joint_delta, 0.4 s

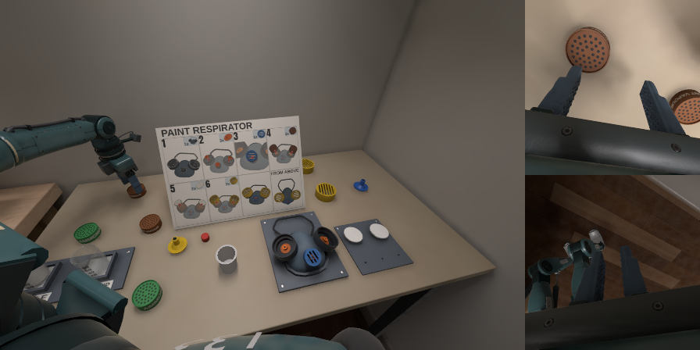R joints 100 98 -94 129 -88 96 -134, 290 -401 1004, -1 -2 -100, -24 -97 2, 19. L joints 96 81 -111 67 97 -74 -26, 402 628 912, 4 0 -100, -20 -98 -1, 69. Torso joints 413. Base. Head 23 38. Camera 108 34 1353, 72 31 -62, 39 -92 0

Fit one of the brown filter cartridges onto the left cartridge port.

R501501498501499500500500 L454388469281602507374500 B500500500
